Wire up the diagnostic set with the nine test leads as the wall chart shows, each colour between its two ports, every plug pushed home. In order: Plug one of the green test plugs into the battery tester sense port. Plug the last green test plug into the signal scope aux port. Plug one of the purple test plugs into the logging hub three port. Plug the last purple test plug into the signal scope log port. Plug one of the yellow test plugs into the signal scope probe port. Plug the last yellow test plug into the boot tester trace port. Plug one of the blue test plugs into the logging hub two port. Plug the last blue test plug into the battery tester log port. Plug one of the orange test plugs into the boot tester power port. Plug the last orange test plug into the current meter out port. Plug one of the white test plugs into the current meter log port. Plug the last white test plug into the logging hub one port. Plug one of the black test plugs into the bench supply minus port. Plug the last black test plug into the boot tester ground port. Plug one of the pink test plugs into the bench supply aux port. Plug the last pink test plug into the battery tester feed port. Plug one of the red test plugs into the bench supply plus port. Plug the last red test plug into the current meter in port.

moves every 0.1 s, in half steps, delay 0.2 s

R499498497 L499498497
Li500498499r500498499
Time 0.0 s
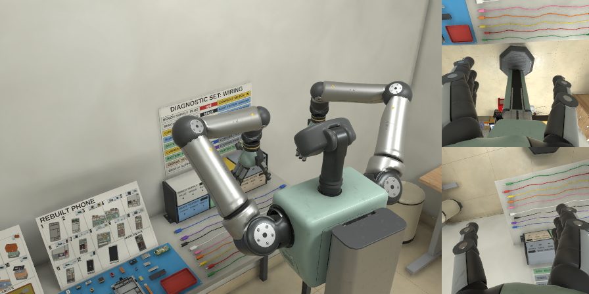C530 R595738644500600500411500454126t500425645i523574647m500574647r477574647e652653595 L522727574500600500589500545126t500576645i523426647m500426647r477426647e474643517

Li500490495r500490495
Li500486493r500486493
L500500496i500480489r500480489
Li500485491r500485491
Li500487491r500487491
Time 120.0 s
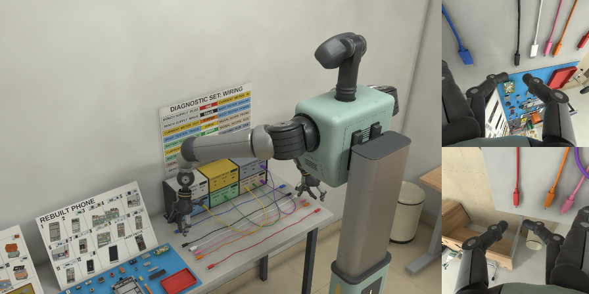C530 R608809654538592493441530575024t500478645i523600631m500520646r477599632e628695688 L452808602492592463548471417023t500521645i523397629m500480647r477397629e472692576

R504526498t500502500i500503497m500498500r500503497 L504524498t500498500i500501500m500501500r500500501
R508514488t500506499i500502498m500492498r500501499e495506497 L510514485t500494498i500501501m500508497r500502502
R514502480t500513495i500501500m500483493r500498502 L519502472t500502502i500498498m500494503r500499499
R509484487t500498501i500506495m500504502r500504496 L527498460t500502501
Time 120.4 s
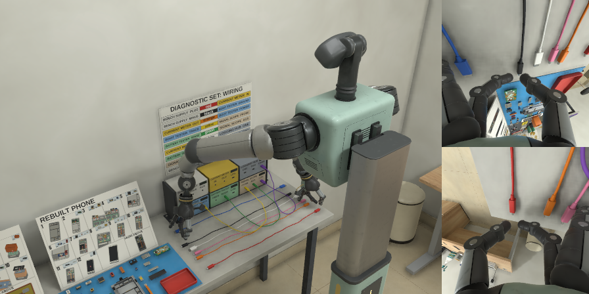C530 R608816654538592493441530575011t500483644i523598633m500513644r477600631e627699686 L454815602492592462548471418011t500517644i523399631m500488645r477398630e475696579

R503474499i500504496r500504496 L530498455500500500500r500498498
R492476519 L532498456
R481486535r500503498 L530498460m500499500
R475494544 L525500464i500497497r500497497
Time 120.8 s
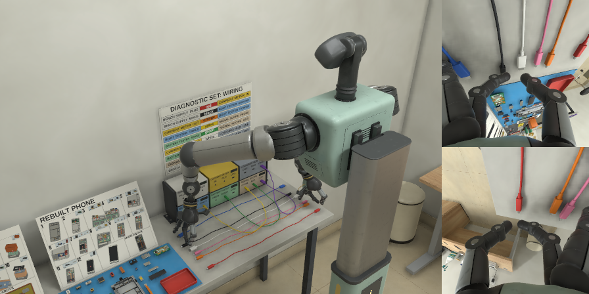C530 R609812652538592493441530575011t500484644i523602630m500513646r477600632e627698686 L459815593492592463548471417017t500518645i523399631m500483647r477399631e471695572

R474500545r500503497 L520498470i500498499
R479508534 L513484485i500498498
R487516523r500501499 L501472498500498500500t500502500i500498498m500498500
R496520509 L493474517508492498500t500503500i500499499m500497500e492480494
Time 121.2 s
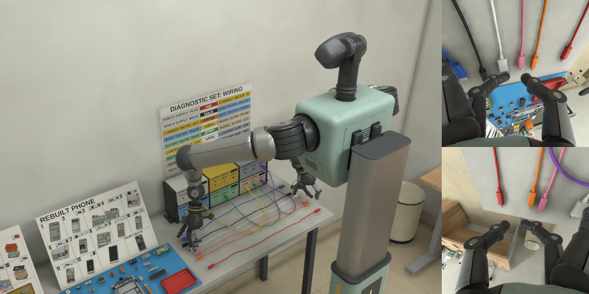C530 R603812662538592493441530575017t500482645i523602629m500517647r477602629e626695687 L464815587492592463548471417018t500518645i523399630m500483647r477399631e469694565

R502518501 L489482531517486500500e490480486
R510510490e497502498 L489488534522482500500
R514502480 L489492534524480500500
R517498475 L486496534524480500500
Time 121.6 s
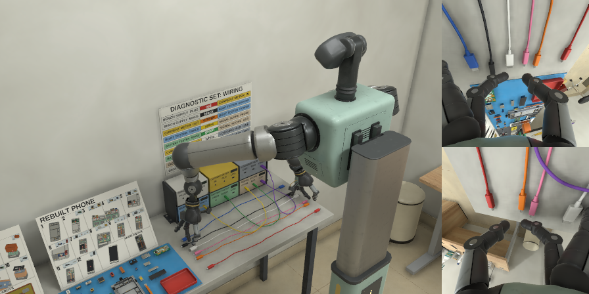C530 R603816663538592493441530575017t500482645i523602629m500517647r477603629e624697686 L461810593495596472556480419023t500521645i523397629m500480647r477399631e466689560

R519496476 L488496535524480500500
R511486491 L488496535524480500500
R499474502 L488496535523480499500
R484476513 L489496534519484501500
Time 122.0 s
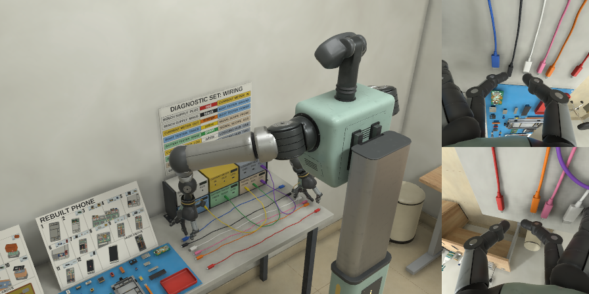C530 R605815659538592493441530575017t500482645i523602629m500517647r477603629e626697686 L458810601498599490568494427024t500521645i523397629m500480647r477399631e464688553

R468486522 L490494529516488501500
R459494528 L494496515510492500500
R456498528
R467508524
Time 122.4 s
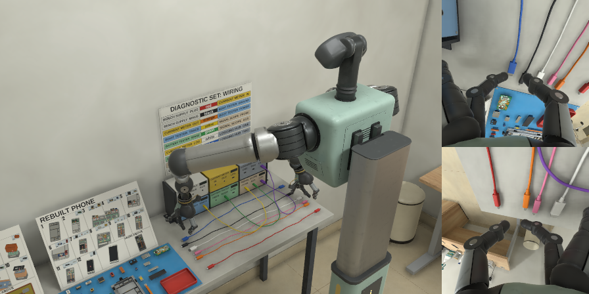C530 R600811663538592493441530575017t500482645i523602629m500517647r477603629e624695686 L456809607499600500574501433024t500521645i523397629m500480647r477399631e464689550

R480516515
R491520506
R500518500
R511510488e495504497
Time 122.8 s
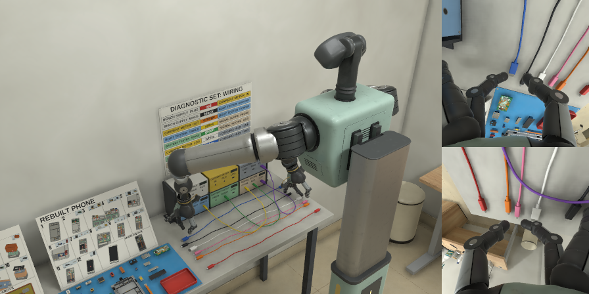C530 R593815667538592493441530575017t500482645i523602629m500517647r477603629e617697684 L455809607499600501575501434024t500521645i523397629m500480647r477399631e464689550

R519502476
R521498473
R520498475
R511484488
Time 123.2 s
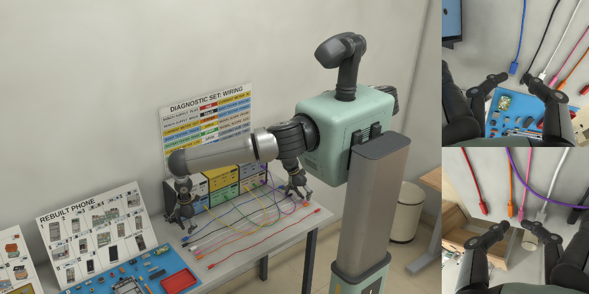C530 R596816663538592493441530575017t500482645i523603629m500517647r477603629e618698684 L455809607499600501575501434024t500521645i523397629m500480647r477399631e464689550

R502472504
R491476528
R483488546
R478494557
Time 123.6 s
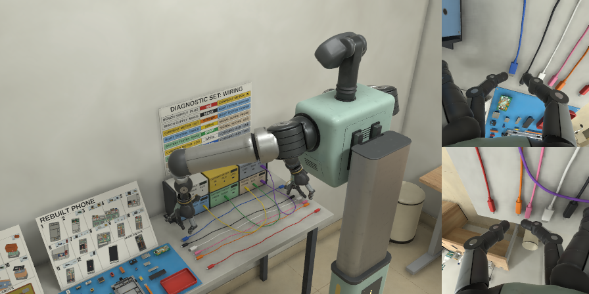C530 R596812664538592493441530575017t500482645i523603629m500517647r477603629e620695685 L456809607499600501575501434024t500521645i523397629m500480647r477399631e464689550

R477498559e475490495
R479500559e471492493
R479500559
R482506551
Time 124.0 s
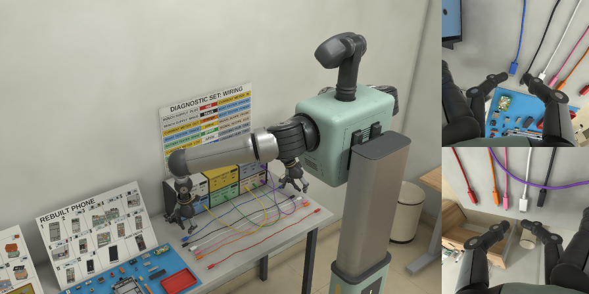C530 R591812677538592493441530575017t500482645i523603629m500517647r477603629e615693684 L455809607499600501575501434024t500521645i523397629m500480647r477399631e464689550

R487514537
R495518518
R501518503
R512512486
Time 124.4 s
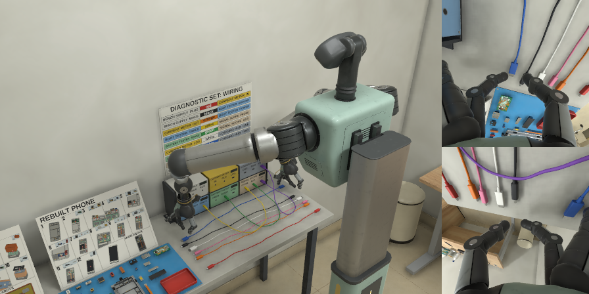C530 R587814686538592493441530575017t500482645i523603629m500517647r477603629e610695682 L455809607499600501575501434024t500521645i523397629m500480647r477399631e464689550

R520504475
R527500468
R530498463
R530498460
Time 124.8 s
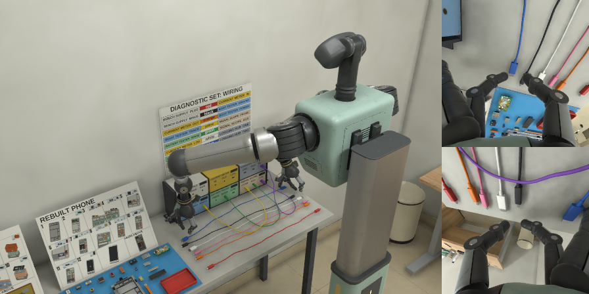C530 R590816681538592494441530575017t500482645i523603629m500517647r477603629e614696683 L455809607499600501575501434024t500521645i523397629m500480647r477399631e464689550

R528500459e517498507
R526500465 L503498499
R520496475
R511484488
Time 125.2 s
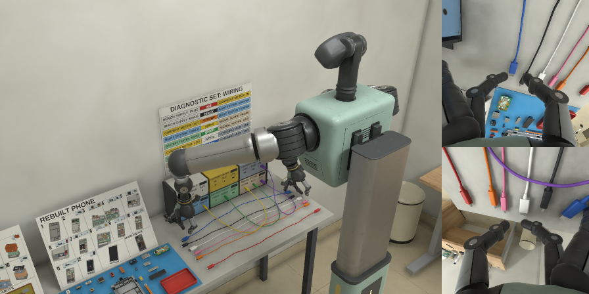C530 R596816673538592494441529575017t500482645i523603629m500517647r477603629e619696685 L456809607499600501575501434024t500521645i523397629m500480647r477399631e464689550

R502472501499502502500t500498500m500502500
R488474514503510509500t500497500m500503500
R480484523506518516500
R478492526508520520500
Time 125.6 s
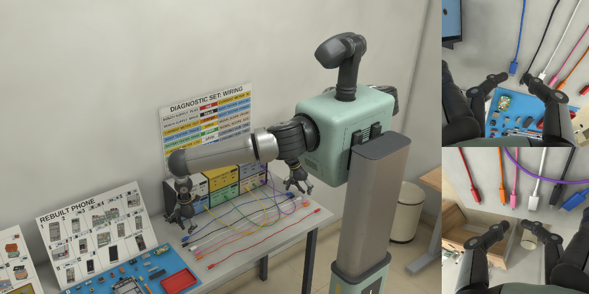C530 R596812673535593493443527577020t500480645i523603629m500518647r477603629e622693687 L456809607499600501575501434024t500521645i523397629m500480647r477399631e464689550

R474494528509522523500
R475496526509522523500
R476496525510522521500
R476498525510522521500e530494506
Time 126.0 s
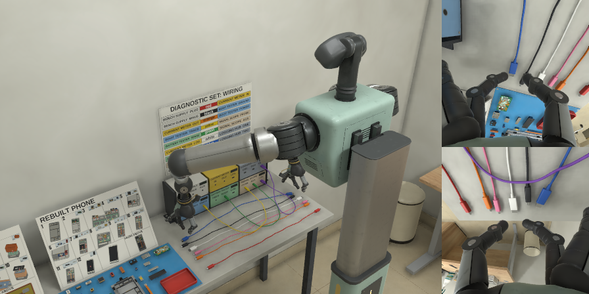C530 R590811678521598494452515586023t500479645i523603629m500519647r477603629e629692689 L456809607499600501575501434024t500521645i523397629m500480647r477399631e464689550

R473498525509520523500
R476496525506518519500
R482496519505514513500
R488498511504508508500
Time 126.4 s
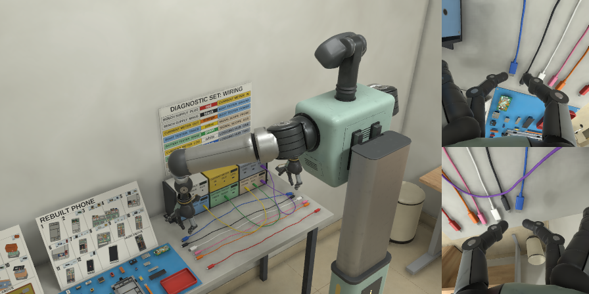C530 R584810684505600499465503594023t500479645i523603629m500520647r477603629e636691690 L456809607499600501575501434024t500521645i523397629m500480647r477399631e464689550

hold
hold
hold
R495512494499506502500 L502510501500510500500
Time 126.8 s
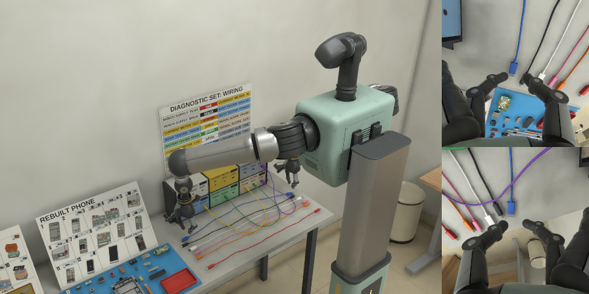C530 R581810687500600501470499595023t500479645i523603629m500520647r477603629e639691690 L456809607499600501575501434024t500521645i523397629m500480647r477399631e464689550

R487524491499514502500 L501524506499518502500
R483532489500518500500 L501534506499518502500
R481534489500518500500e479544481 L501534506502516501500
R488530492 L501528503502512501500
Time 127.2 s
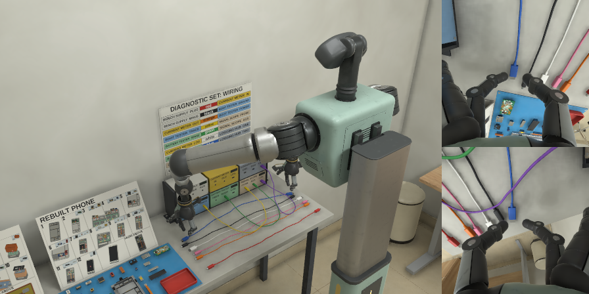C530 R578815685500600501478499598023t500479645i523603629m500520647r477603629e636695689 L456814608499600500568501426024t500521645i523397629m500480647r477399631e465691553

R498524496502504501500 L503522499
R501518498 L503516499
R504516498e498518492 L503512499
Re497514493 L501506498
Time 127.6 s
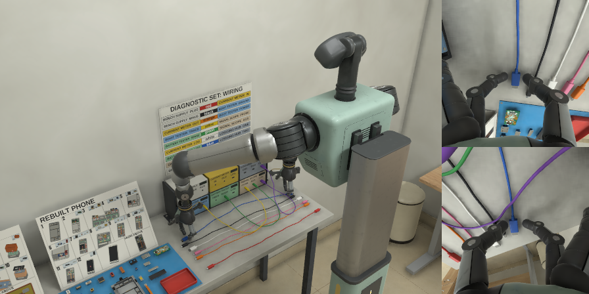C530 R577820684500600501484499599023t500479645i523603629m500520647r477603629e634700686 L455819609499600501564502423024t500521645i523398629m500480647r477399631e466694555

hold
Rt500499501
Lt500501501
Rt500500501m500499500 L501502498500500500500t500500501m500502500r500498498
Rt500504500m500495500 Lt500496501m500505500
R502504497 Lm500505500
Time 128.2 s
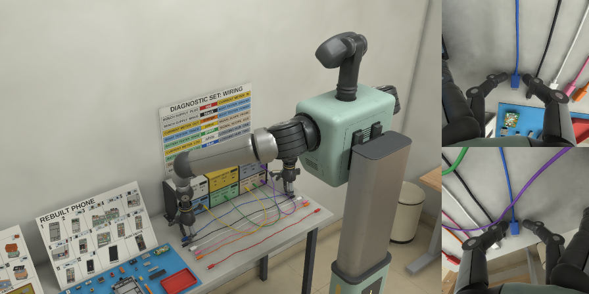C530 R577821684500600501484499599022t500479644i523603629m500519647r477603629e635702685 L456820609499600501564502423023t500521644i523398629m500480647r477399631e467695556

Rt500504500m500495500 Lt500496500m500505500
Rt500504500m500495500 Lt500495500m500505500
Rm500495500 Lt500495500m500505500
Rt500504500m500499500 Lt500495500m500506500
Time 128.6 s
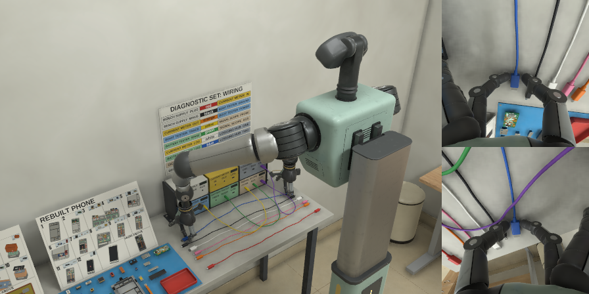C530 R577821684500600501484499599015t500482644i523603629m500515647r477603629e635702685 L456820608499600501564501423016t500519645i523398629m500485647r477400632e467695556

Rt500502499i500499501m500496498r500499501 Lt500498499m500504498
Rt500505498i500496503m500491496r500494505 Lt500495498i500504503m500509496r500500499
R502502501501498498500t500505498i500494505m500490496 L500502500t500493497i500506505m500510495r500504503
R502496501501492498500t500506498i500494505r500494505 L502492501i500506505r500506505
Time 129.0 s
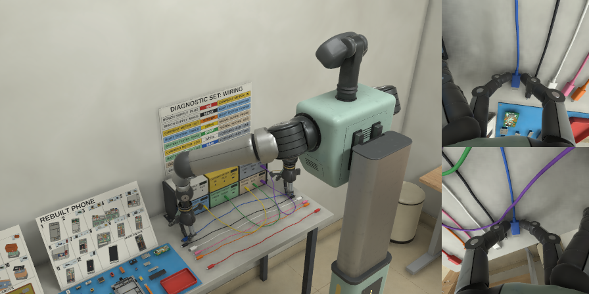C530 R577821684500600501484499599012t500483644i523602630m500513646r477602630e635702685 L456820608499600501564501423012t500518645i523399630m500488647r477401632e467695556

R500486500500484500500i500494505m500492497r500494505 L503480499502502501500i500506505r500506504
R499478497502478501500i500494505r500494505 L509470494500504500500t500492498i500506505r500504503e491474489
R502474494502474501500i500493505r500493505 L516466484500504500500i500507505
R505476489500474500500i500493504r500493504 L520478467500504500500i500507504r500505503
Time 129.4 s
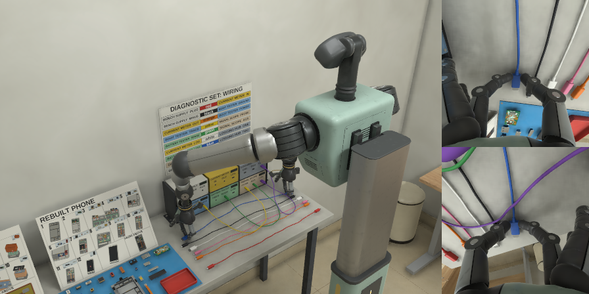C530 R576820684500600501475499597011t500483644i523595635m500512646r477595635e634701686 L456818609499600501563501422011t500517645i523405635m500489646r477409638e466694555

R506482487500474500500i500493504r500495504 L525494452500504500500t500493497i500506504r500502501
R510492478500472500500i500493504r500494504 L527502446500504500500i500506504
R516498470497474501500i500493504r500494504 L526504448500504500500i500507504r500502501
R515500471497478501500i500493504r500497501 L523502455500504500500i500503502r500504502
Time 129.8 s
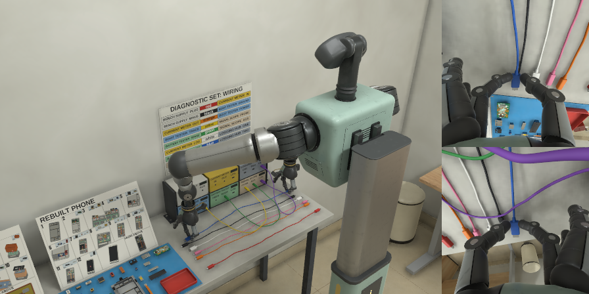C530 R577816682500600501456499590011t500483644i523587640m500512646r477588640e635698688 L460815601499600501560502420011t500517645i523412640m500488646r477412641e464690548

R513502477500482500500i500493503 L519502465
R508502488r500500499 L510500482i500501500r500504502
R505500496500498500500r500497502 Li500500499r500504502
Rr500495503
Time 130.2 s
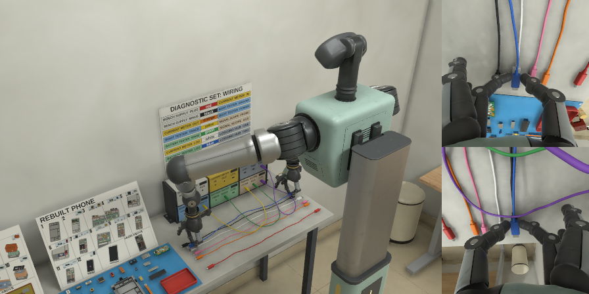C530 R579816676500600501443499582011t500483644i523578645m500512646r477584642e637698688 L464815592499600501559502419011t500517645i523416643m500488646r477416642e464689539

L503498499i500503501r500504502
R502500501i500501500m500493497r500499500 L503498499i500505502m500509497
R503506502497500501500t500505499i500502500m500494498 L501504498496502499500t500494498i500504502m500508497
R503512502496502502500i500503499e496502499 L498510499494502498500i500501500r500500499
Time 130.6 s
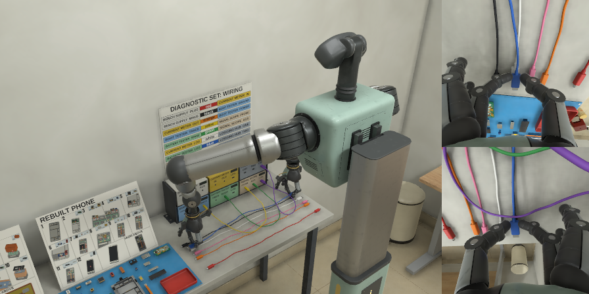C530 R579816676500600500443499582011t500483644i523577645m500512646r477580645e637698688 L464815592499600501559502419011t500517645i523418643m500488646r477420644e464689539

R503512502t500504499i500503499r500502499 L500512500497500498500t500495498i500498499m500507497r500498499
R502508501500500500500i500503498m500495498r500502499 L500510500497500501500i500496498r500497498e502504518
R501506498507500490500i500504498r500503498 L503506499495500511500m500507498r500496498e502504526
R501504496515500481500r500503498 L504502501491500520500i500496498r500497498
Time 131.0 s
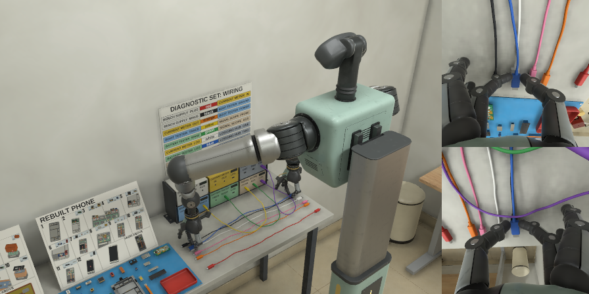C530 R580818676499600499443500582011t500483645i523580644m500512646r477581644e637698688 L464818592500600498558498419011t500517645i523420644m500488646r477420644e464691542

R498502496520500477500i500503498 L504504501489500524500r500497499
R498504496519500479500r500502499 L506504502489500524500t500496499r500498499
R499502497513500487500i500502499r500502499 L504504501493500514500i500498499r500498499
R501502498
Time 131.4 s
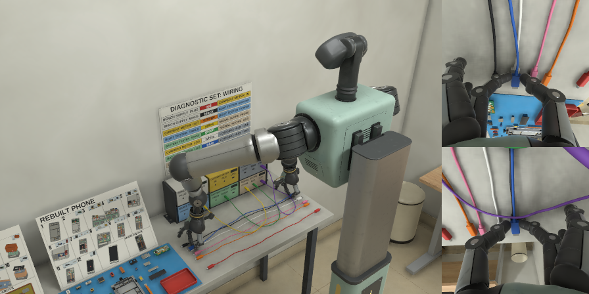C530 R579819676512599509443499582012t500484644i523584642m500513646r477584642e627700686 L464818592486599491558501419011t500516644i523416642m500487647r477416642e465692547

R501502498501500498500 L503500499499500502500
L503498499
hold
Rt500506498i500502499m500492497r500502499 Lt500493498i500498499m500510496r500498499
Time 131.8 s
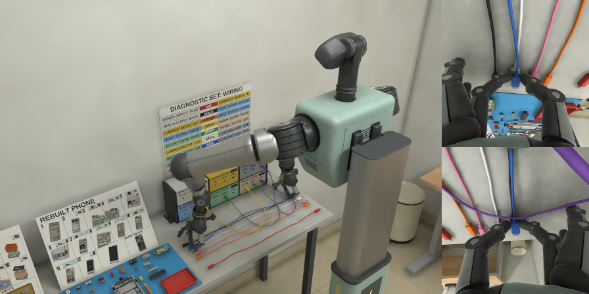C530 R579819676516598513443498582012t500483644i523586641m500513646r477585641e622701684 L464819592482598489558502419011t500517645i523415641m500488647r477415641e465693550

Rt500513495m500481492 Lt500486494m500521490
R503500499t500521489i500499500m500469483r500501500 L503498499500502500500t500478489i500500501m500532481r500501500
R503488499500494500500t500523488i500497502m500466480r500496502 L503486499500508500500t500475487i500504502m500535478r500504502
R503474495500488500500t500523488i500495503r500494503 L506472499500516500500t500476488i500505503m500535478r500506503
